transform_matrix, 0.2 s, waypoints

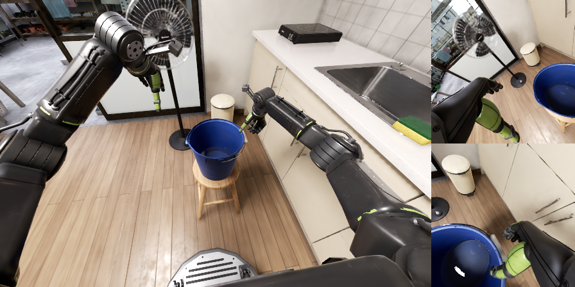R 649 -247 739, -1 48 -88, 50 -76 -42, 72, tips 15 4 125, 21 90 126, 4 91 125, -12 91 122, -28 93 108. L 590 101 987, 0 0 -100, -100 0 0, 96, tips 15 12 123, 21 -106 124, 4 -106 125, -13 -107 122, -28 -104 102. Camera 102 -12 1275, 66 -10 -74, -15 -99 0
right matrix: 0.866 0.501 -0.011 0.649 0.443 -0.756 0.482 -0.247 0.233 -0.422 -0.876 0.739; gripper: 0.072; thumb: 0.015 0.004 0.125; index: 0.021 0.090 0.126; middle: 0.004 0.091 0.125; ring: -0.012 0.091 0.122; little: -0.028 0.093 0.108
left matrix: 0.001 -1.000 -0.002 0.590 -1.000 -0.001 0.001 0.101 -0.001 0.002 -1.000 0.987; gripper: 0.096; thumb: 0.015 0.012 0.123; index: 0.021 -0.106 0.124; middle: 0.004 -0.106 0.125; ring: -0.013 -0.107 0.122; little: -0.028 -0.104 0.102

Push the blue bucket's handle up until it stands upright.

right matrix: 0.864 0.503 -0.008 0.648 0.432 -0.735 0.523 -0.237 0.257 -0.456 -0.852 0.693; thumb: 0.015 0.003 0.125; little: -0.027 0.093 0.108
left matrix: 0.001 -1.000 -0.001 0.590 -1.000 -0.001 0.001 0.100 -0.001 0.001 -1.000 0.987
